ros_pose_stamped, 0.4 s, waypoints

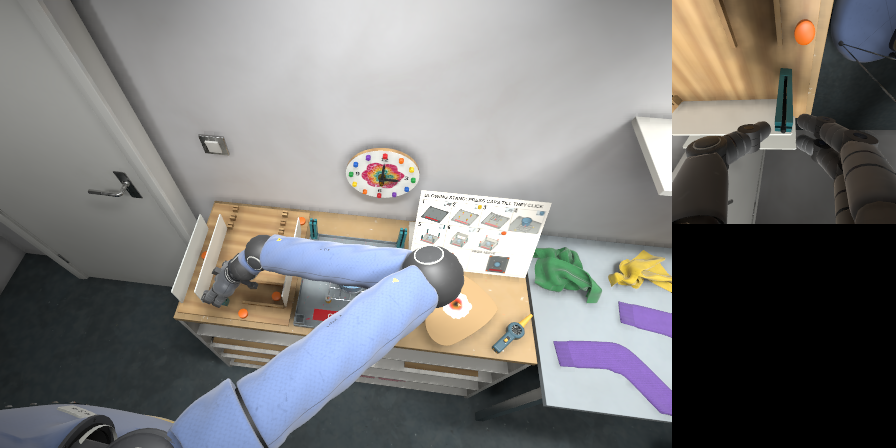R 566 -61 156, 7 55 -83, -99 12 0, 33, tips 0 -29 177, 15 27 178, -15 27 178. Base. Camera 131 -499 1312, 52 6 -85, 11 -99 0
pose: {position: {x: 0.5664, y: -0.0609, z: 0.1564}, orientation: {x: -0.633, y: 0.717, z: 0.193, w: 0.219}}
gripper: {position: 0.0335}
thumb: {thumb_x: 0.0000, thumb_y: -0.0289, thumb_z: 0.1769}
index: {index_x: 0.0152, index_y: 0.0266, index_z: 0.1781}
middle: {middle_x: -0.0152, middle_y: 0.0274, middle_z: 0.1777}
base: {forward: 0.0000, left: 0.0000, turn_left: 0.000}

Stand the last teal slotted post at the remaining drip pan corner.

pose: {position: {x: 0.5670, y: -0.0612, z: 0.1295}, orientation: {x: -0.633, y: 0.717, z: 0.193, w: 0.219}}
gripper: {position: 0.0173}
thumb: {thumb_x: 0.0000, thumb_y: -0.0191, thumb_z: 0.1769}
index: {index_x: 0.0152, index_y: 0.0188, index_z: 0.1782}
middle: {middle_x: -0.0152, middle_y: 0.0195, middle_z: 0.1785}
